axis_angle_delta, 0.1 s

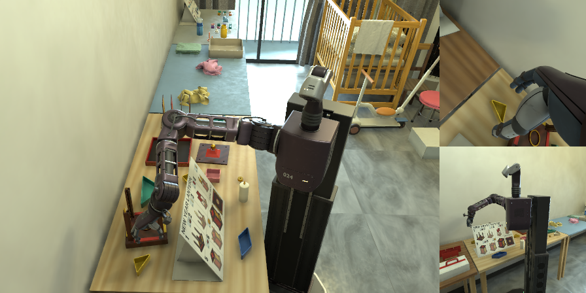R 481 -386 239, -5 14 -99, 52 -84 -14, 65, tips 13 1 104, 20 79 105, 5 79 105, -9 34 56, -18 32 51. Base. Camera 1119 170 1226, -73 -35 -59, -44 90 2

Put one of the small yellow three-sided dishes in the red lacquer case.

position: -0.9 -3.7 -4.7; rotation: -0.10 0.12 -0.99 5.3; gripper: 6.5; thumb: 0.0 0.0 0.0; index: 0.0 0.0 0.0; middle: 0.0 0.0 0.0; ring: 0.0 0.0 0.0; little: 0.0 0.0 0.0
base: 0.0 0.0 0.0
